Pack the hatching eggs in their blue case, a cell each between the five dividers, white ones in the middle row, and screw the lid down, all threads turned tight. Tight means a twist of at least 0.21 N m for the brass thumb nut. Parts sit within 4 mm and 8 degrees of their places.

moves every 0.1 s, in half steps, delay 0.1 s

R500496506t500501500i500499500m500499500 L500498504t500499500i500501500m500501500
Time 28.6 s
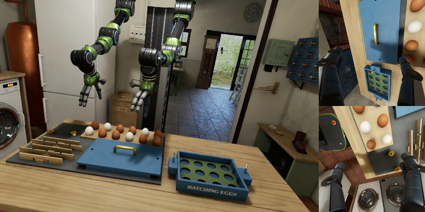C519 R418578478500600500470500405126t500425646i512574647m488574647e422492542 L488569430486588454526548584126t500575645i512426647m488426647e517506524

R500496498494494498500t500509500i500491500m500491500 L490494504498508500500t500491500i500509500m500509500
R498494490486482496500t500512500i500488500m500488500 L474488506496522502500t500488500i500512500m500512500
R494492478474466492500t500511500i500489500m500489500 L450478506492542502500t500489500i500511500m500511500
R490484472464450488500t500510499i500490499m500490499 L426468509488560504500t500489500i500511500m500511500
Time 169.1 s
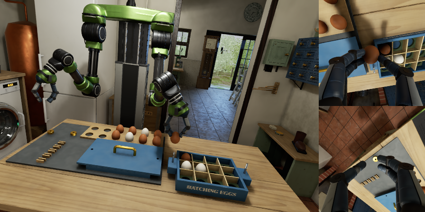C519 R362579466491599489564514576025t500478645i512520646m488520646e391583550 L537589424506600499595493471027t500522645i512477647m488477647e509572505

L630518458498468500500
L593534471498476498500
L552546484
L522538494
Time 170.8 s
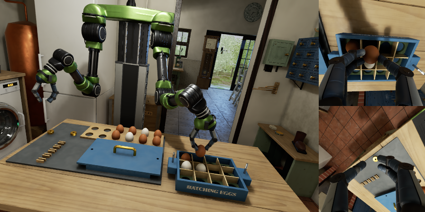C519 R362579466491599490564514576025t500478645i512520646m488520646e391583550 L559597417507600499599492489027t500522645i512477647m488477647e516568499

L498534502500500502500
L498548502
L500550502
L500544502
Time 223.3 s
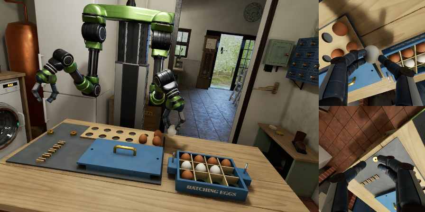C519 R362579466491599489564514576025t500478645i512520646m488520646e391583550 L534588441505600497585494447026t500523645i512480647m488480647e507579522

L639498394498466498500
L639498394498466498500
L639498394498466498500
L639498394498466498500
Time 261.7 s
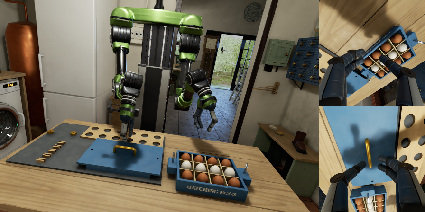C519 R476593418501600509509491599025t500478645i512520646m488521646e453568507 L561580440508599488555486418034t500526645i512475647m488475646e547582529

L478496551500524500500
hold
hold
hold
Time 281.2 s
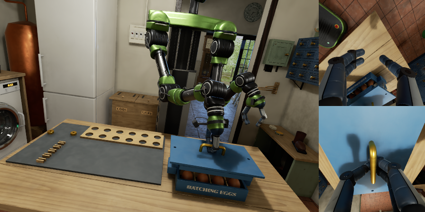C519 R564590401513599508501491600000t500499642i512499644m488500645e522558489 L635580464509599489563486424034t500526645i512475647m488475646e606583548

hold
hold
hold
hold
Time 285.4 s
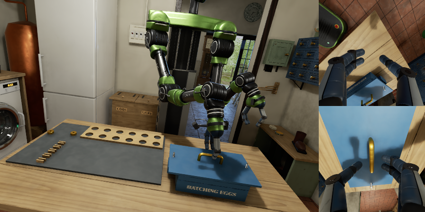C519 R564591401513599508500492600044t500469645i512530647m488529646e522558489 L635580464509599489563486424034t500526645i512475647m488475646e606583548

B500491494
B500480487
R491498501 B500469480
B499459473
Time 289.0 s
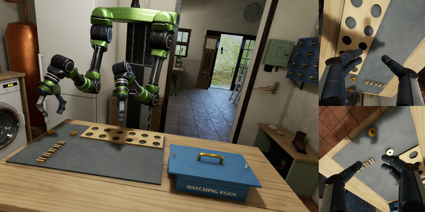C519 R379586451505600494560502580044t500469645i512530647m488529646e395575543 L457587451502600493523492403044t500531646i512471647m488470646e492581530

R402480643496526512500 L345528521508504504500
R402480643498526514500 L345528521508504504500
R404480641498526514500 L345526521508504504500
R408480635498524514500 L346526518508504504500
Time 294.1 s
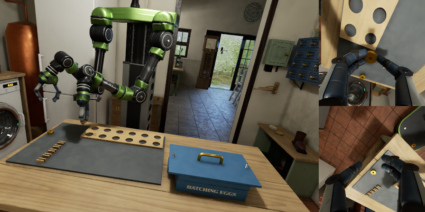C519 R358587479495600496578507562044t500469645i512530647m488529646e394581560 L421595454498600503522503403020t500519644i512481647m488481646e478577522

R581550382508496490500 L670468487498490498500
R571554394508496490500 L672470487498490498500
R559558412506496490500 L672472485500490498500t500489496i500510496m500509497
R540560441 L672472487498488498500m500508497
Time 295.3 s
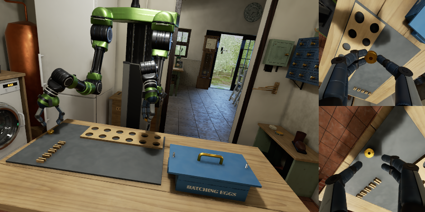C519 R375605454503600502576497565044t500469645i512530647m488529646e395576546 L501581447499600500539501408021t500519644i512481646m488481646e502582528

L528494499t500488496
hold
hold
hold
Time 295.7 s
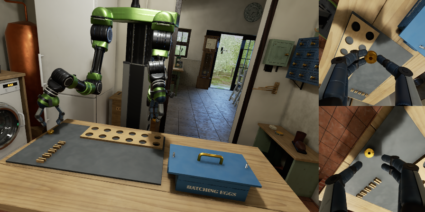C519 R375605454503600502576497565044t500469645i512530647m488529646e395576546 L506580446500600500540501408021t500519644i512481646m488481646e503581527

hold
hold
L498498502
R498498502
hold
L498498502
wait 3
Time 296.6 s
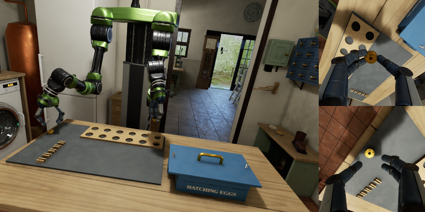C519 R375605454503600502576497565044t500469645i512530647m488529646e395576546 L506580446500600500540501408021t500519644i512481646m488481646e502581527

R492518504
R486536508
R484550510
R486550508
R492546506
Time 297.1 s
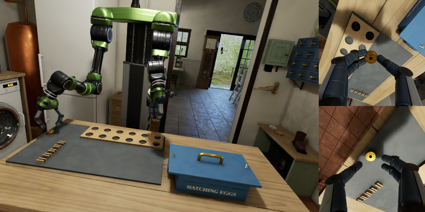C519 R373610455503600502576496565044t500469645i512530647m488529646e395577548 L506580446500600500540501408021t500519644i512481646m488481646e502581527

R496540504
R498528502
hold
hold
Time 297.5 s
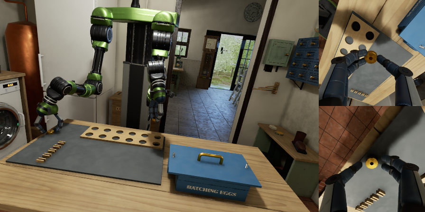C519 R372617455503600502576497565044t500469645i512530647m488529646e395578550 L506580446500600500540501408021t500519644i512481646m488481646e502581527

hold
hold
Rt500508500i500491500m500492500
R500500502t500511500i500488500m500489500
Rt500503500i500497500m500498500
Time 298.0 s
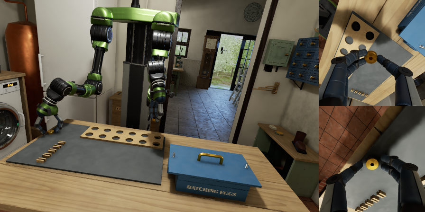C519 R372617455502600502576497565032t500475645i512524647m488524647e395578550 L506580446500600500540501408021t500519644i512481646m488481646e502581527

Rt500512496i500491497m500491497
Rt500502500i500499500m500499500
Rt500510497i500490498m500491498
Rt500518493i500484495m500484495
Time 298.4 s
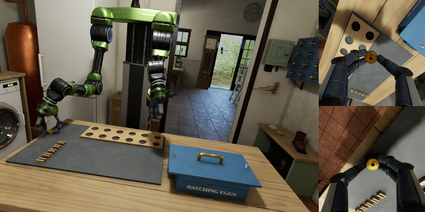C519 R372617455502600502576497565023t500480644i512520646m488521646e395578550 L506580446500600500540501408021t500519644i512481646m488481646e502581527

Rt500525488i500480492m500479492
Rt500522490i500483493m500481493
R500496502t500520491
R500476502t500519492i500484494
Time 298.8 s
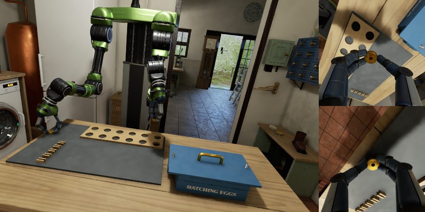C519 R372617455503600502576497565019t500482643i512518646m488520646e395578550 L506580446500600500540501408021t500519644i512481646m488481646e502581527

R500452502m500482493
R500420502t500518493m500482494
R500398502i500485494m500483494
R500386502t500517493
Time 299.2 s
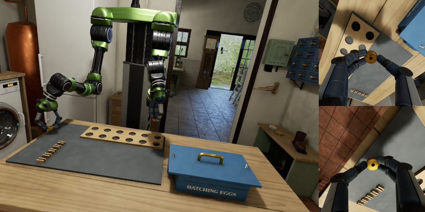C519 R372607455502600502576497565020t500482643i512518646m488520646e395577547 L506580446500600500540501408021t500519644i512481646m488481646e502581527

R500384502i500486495
R500396502
R500416502
R500446502
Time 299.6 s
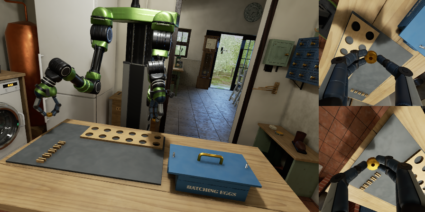C519 R372590455502600502576497565020t500482643i512518646m488520646e394574541 L506580446500600500540501408021t500519644i512481646m488481646e502581527

hold
hold
Rt500516494m500484494
hold
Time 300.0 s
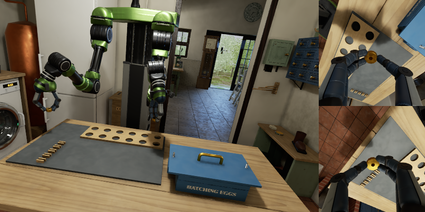C519 R372586455502600502576497565020t500482643i512518646m488520646e394574539 L506580446500600500540501408021t500519644i512481646m488481646e502581527

hold
B500502500
B500507502
B499516505
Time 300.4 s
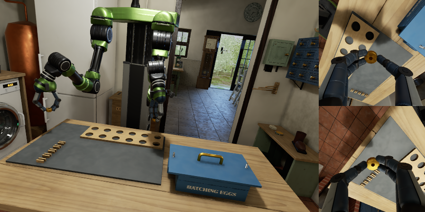C519 R373586455503600502576497565020t500482644i512517646m488519646e395574539 L507580446500600500540500408021t500519644i512481646m488481646e504581527

B499525508
B498533510
Ri500487495 B498539512
B497546514
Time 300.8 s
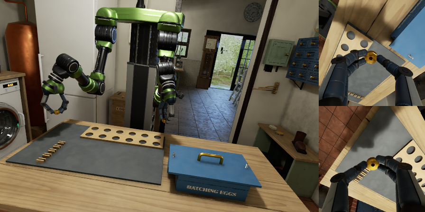C519 R390586449503600502574497567020t500482644i512517646m488519646e409574534 L524580444500600500542500409021t500519644i512481646m488481646e518581525

B497552516
B497558517
B496562519
B496565520
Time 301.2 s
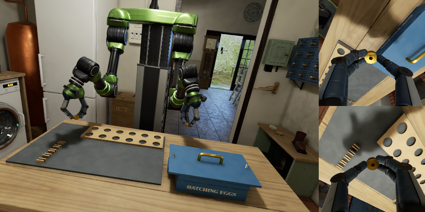C519 R420586439503600502570497571020t500482644i512517646m488519646e435574525 L554580441500600500547500412021t500519644i512481646m488481646e545581522

B496567520
B496568521
B495568521
B496567521
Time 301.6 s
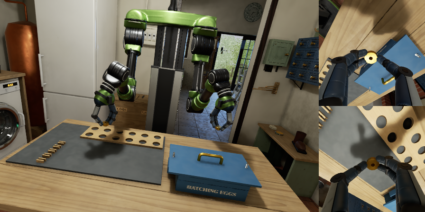C519 R458586430502600503566497575020t500482644i512517646m488519646e467574517 L592580440500600500552501415021t500519644i512481646m488481646e576581520

R498498504 B496566520
B496563519
B496558517
B497553516
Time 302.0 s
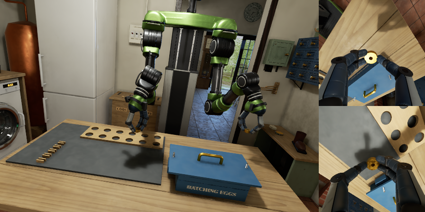C519 R494586424502600503561497579020t500482644i512517646m488519646e497574511 L626581442499600500557501418021t500519644i512481646m488481646e606581520

B497548515
B498541513
B498533510
B499526508
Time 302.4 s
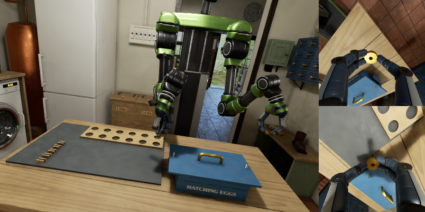C519 R517586421502600503558497581020t500482644i512517646m488519646e517574508 L649581444499600500560501420021t500519644i512481646m488481646e626581521

B499518506
B500510503
hold
hold
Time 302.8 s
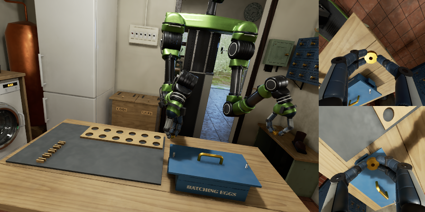C519 R524586420502600503557497582020t500482644i512517646m488519646e523574507 L656580444499600500561501421021t500519644i512481646m488481646e632581522

hold
hold
hold
L502498502
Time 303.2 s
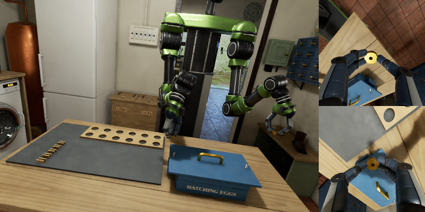C519 R523586420502600503557497582020t500482644i512517646m488519646e523574507 L655580444500600500561501421021t500519644i512481646m488481646e632581522

R500492502e500492498 L500492502e500492498
R498480502e500480498 L498478502e500480498
R498464502e500464498 L498462502e500464498
R500448502e501452496 L500448502e501452496
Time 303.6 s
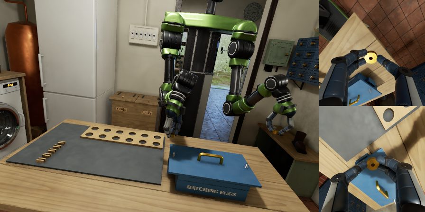C519 R523584420502600503557497582020t500482644i512517646m488519646e523571507 L655578444500600500561501421021t500519644i512481646m488481646e632579521

R499434504e501444494 L500436502e502446490
R499432504e501442494 L500434502e502444490
R500438502e501442496 L500438502e501444494
R500440502e501442496 L499438504e501444496
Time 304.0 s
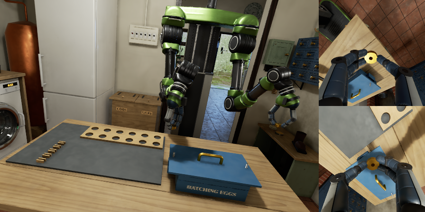C519 R523573420502600503557497582020t500482644i512517646m488519646e523562506 L655567444500600500561500421021t500519644i512481646m488481646e632570520

R500442502e501444496 L499440504e501444496
R500446502e500446498 L500444502e500446498
R500448502e500446498 L500448502e500446500
R500446502e500446498 L500446502e500446498
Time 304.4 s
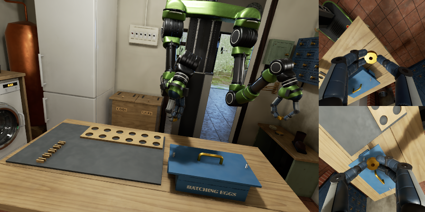C519 R523564420502600503557497582020t500482644i512517646m488519646e523553506 L655558444500600500561501421021t500519644i512481646m488481646e632561520

R498446502e500446498 L500446502e500446498
R498446502e500446498 L500446502e500446498
R498446502t500515495m500483494e500446498 L500446502e500446500
R499446504e500446500 L499446504e500446500
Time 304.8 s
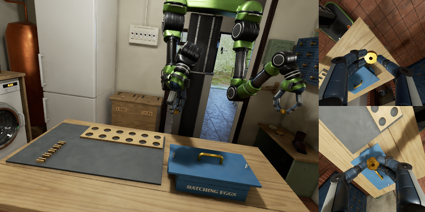C519 R523556420502600503557497582020t500481644i512517646m488519646e523544506 L655550444500600500561501421021t500519644i512481646m488481646e632552520

R499452504e500446502 L497452503e499446504
R499462504i500488496m500485494e499454504 L497462503e498454508
hold
Rt500515495i500490497 L500490502
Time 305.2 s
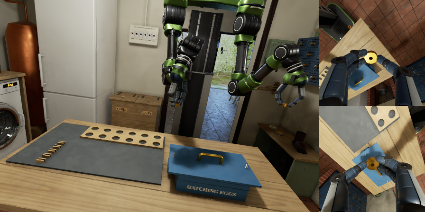C519 R523549420502600503557497582020t500481644i512517646m488519646e523536507 L655543444500600500561501421021t500519644i512481646m488481646e632544522

Rm500486495
Rt500514495
Ri500491497m500487495
Rt500513495 Lt500489497
